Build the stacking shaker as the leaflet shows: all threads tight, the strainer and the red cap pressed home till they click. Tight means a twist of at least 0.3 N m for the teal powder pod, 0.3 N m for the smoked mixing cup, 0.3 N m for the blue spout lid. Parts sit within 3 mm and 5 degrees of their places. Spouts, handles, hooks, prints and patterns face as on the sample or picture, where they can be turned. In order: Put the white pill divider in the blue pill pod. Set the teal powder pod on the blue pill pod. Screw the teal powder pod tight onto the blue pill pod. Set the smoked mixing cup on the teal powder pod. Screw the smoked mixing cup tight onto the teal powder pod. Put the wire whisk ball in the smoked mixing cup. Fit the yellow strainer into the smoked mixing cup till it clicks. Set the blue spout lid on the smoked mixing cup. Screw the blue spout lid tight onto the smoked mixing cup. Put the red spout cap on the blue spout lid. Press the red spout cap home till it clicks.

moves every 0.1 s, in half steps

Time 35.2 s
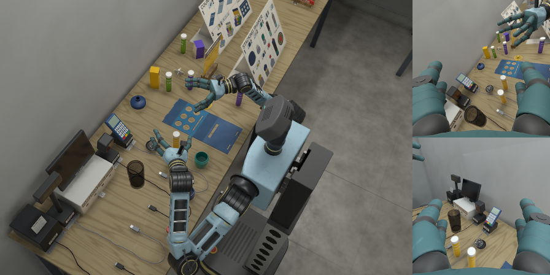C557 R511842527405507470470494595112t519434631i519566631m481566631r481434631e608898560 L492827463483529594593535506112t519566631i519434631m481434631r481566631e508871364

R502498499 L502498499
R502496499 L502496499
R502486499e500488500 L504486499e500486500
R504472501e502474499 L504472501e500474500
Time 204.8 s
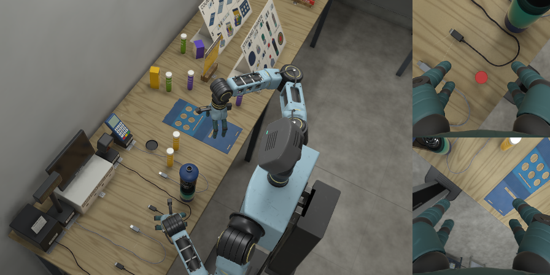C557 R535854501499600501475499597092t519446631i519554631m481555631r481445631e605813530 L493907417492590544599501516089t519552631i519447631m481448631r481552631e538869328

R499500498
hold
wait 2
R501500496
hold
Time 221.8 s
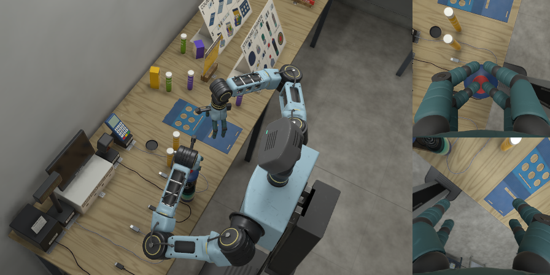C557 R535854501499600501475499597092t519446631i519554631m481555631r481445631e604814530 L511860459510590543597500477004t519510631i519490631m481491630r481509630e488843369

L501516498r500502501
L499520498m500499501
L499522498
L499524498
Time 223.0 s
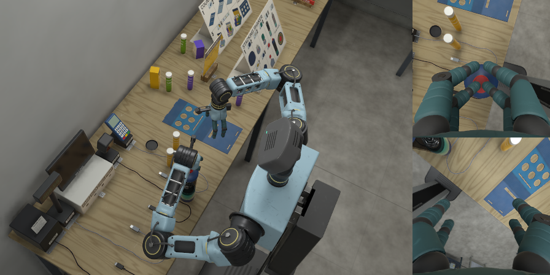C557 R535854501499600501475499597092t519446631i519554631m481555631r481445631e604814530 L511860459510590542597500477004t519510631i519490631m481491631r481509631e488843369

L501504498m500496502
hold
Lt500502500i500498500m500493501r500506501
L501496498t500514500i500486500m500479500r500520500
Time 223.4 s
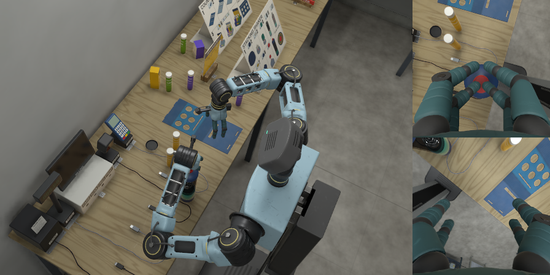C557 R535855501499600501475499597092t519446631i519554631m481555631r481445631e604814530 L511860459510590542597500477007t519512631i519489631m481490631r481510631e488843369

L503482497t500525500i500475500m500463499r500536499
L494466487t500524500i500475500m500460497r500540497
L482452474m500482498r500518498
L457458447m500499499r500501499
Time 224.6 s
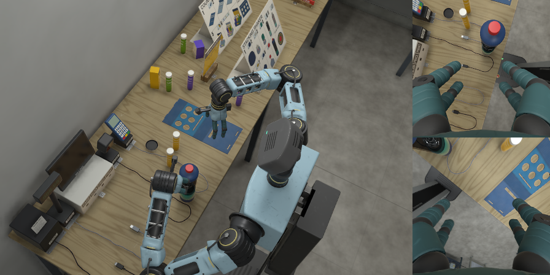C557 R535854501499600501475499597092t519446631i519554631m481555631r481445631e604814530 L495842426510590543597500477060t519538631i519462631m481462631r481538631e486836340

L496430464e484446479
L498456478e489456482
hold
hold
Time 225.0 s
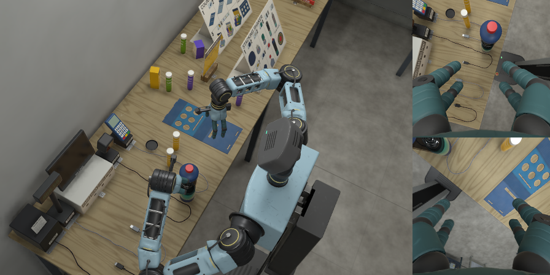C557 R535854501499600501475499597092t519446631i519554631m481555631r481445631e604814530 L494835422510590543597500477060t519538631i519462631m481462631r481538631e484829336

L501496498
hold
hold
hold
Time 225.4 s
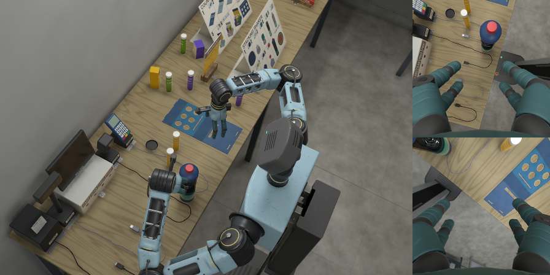C557 R535854501499600501475499597092t519446631i519554631m481555631r481445631e604814530 L494834422510590542597500477060t519538631i519462631m481462631r481538631e484829336

hold
hold
hold
hold
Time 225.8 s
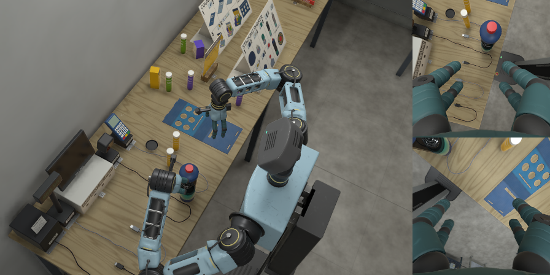C557 R535854501499600501475499597092t519446631i519554631m481555631r481445631e604814530 L494834422510590542597500477060t519538631i519462631m481462631r481538631e484829337

hold
hold
hold
hold
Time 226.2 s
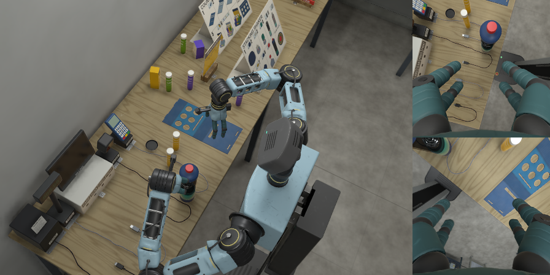C557 R535854501499600501475499597092t519446631i519554631m481555631r481445631e604814530 L494834422510590542597500477060t519538631i519462631m481462631r481538631e484829337

done
